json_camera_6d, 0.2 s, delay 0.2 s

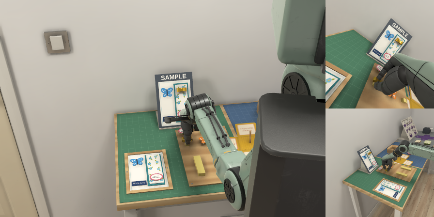R 91 109 1380, 2 81 58, -5 -58 81, 0, tips 20 44 149, 22 70 150, 8 52 84, -13 49 74. Camera 891, -2 -84 -55
{"arm": {"position": [0.091, 0.109, 1.380], "rotation": [-0.999, 0.044, -0.027, -0.048, -0.583, 0.811], "gripper": 0.000, "thumb": [0.020, 0.044, 0.149], "index": [0.022, 0.070, 0.150], "middle": [0.008, 0.052, 0.084], "ring": [-0.013, 0.049, 0.074]}}

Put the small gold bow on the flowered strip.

{"arm": {"position": [0.086, 0.100, 1.370], "rotation": [-0.999, 0.044, -0.027, -0.048, -0.583, 0.811], "gripper": 0.000, "thumb": [0.021, 0.049, 0.147], "index": [0.023, 0.065, 0.148], "middle": [0.008, 0.053, 0.080], "ring": [-0.013, 0.050, 0.071]}}
